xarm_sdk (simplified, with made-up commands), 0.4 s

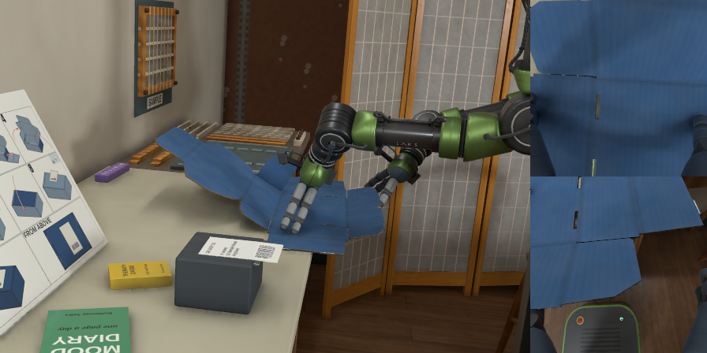R 318 -153 781, 59 2 -81, 3 -100 0, 126, tips 0 -102 127, 12 102 129, -12 102 129. L 483 96 800, 35 2 -94, 0 -100 -2, 126, tips 0 102 127, 12 -103 129, -12 -103 128. Base. Camera 377 1386 1209, 13 -96 -24, -99 -14 6
right.set_servo_cartesian([317.5, -152.7, 781.3, -179.9, -35.9, 1.6])
right.set_gripper_position(850)
right.move_thumb(0.0, -102.5, 127.1)
right.move_index(11.5, 101.7, 128.9)
right.move_middle(-11.5, 101.7, 128.9)
left.set_servo_cartesian([483.1, 96.4, 799.9, -178.8, -20.3, -0.6])
left.set_gripper_position(850)
left.move_thumb(0.0, 102.3, 127.2)
left.move_index(11.5, -102.6, 128.7)
left.move_middle(-11.5, -102.6, 128.2)
base.move(0.0, 0.0, 0.0)

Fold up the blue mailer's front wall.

right.set_servo_cartesian([338.0, -155.4, 831.9, -180.0, -29.6, 1.8])
right.move_thumb(0.0, -103.6, 125.9)
right.move_index(11.5, 102.4, 128.3)
right.move_middle(-11.5, 102.4, 128.3)
left.set_servo_cartesian([480.6, 98.4, 787.9, -178.3, -20.1, -0.6])
left.move_thumb(0.0, 97.0, 130.8)
left.move_index(11.5, -102.4, 129.1)
left.move_middle(-11.5, -95.8, 133.0)
